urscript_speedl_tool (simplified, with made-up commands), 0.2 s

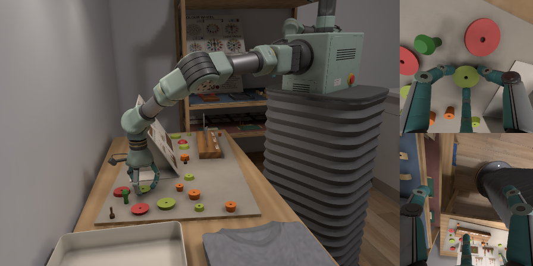R 468 169 1538, 0 100 0, -19 0 -98, 142, tips 0 -82 147, 71 41 147, -71 41 147. L -214 475 878, 0 100 0, -80 0 60, 50, tips 0 32 147, 28 -16 146, -29 -17 146. Base. Camera 1306, -1 30 95, 100 3 0

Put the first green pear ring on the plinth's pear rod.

right: speedl(in_tool([0.000, 0.000, 0.000, 0.00, 0.00, 0.00]), a=5)
right: rq_move(0)
right: set_thumb([0.000, 0.000, 0.000])
right: set_index([0.000, 0.000, 0.000])
right: set_middle([0.000, 0.000, 0.000])
left: speedl(in_tool([0.000, -0.001, -0.006, 0.00, 0.00, 0.00]), a=5)
left: rq_move(192)
left: set_thumb([0.000, 0.000, 0.000])
left: set_index([0.000, 0.000, 0.000])
left: set_middle([0.000, 0.000, 0.000])
set_base([0.000, 0.000, 0.00])
